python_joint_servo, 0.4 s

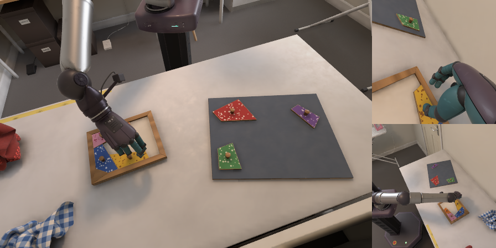R joints 20 65 36 56 4 46 -71, 732 65 73, 5 0 -100, 50 87 2, 41, tips 15 19 124, 23 75 126, 7 75 125, -10 41 65, -22 39 58. Torso joints 648. Camera 982 320 614, -53 -17 -83, -17 98 -9
arm.servo_j([0.343, 1.134, 0.620, 0.980, 0.066, 0.795, -1.245])
arm.gripper.move(0.041)
arm.move_thumb(0.015, 0.019, 0.124)
arm.move_index(0.023, 0.075, 0.126)
arm.move_middle(0.007, 0.075, 0.125)
arm.move_ring(-0.010, 0.041, 0.065)
arm.move_little(-0.022, 0.039, 0.058)
torso.move(0.648)

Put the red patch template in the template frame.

arm.servo_j([0.277, 0.986, 0.632, 1.306, 0.092, 0.557, -1.127])
arm.move_thumb(0.015, 0.019, 0.125)
arm.move_little(-0.021, 0.039, 0.059)
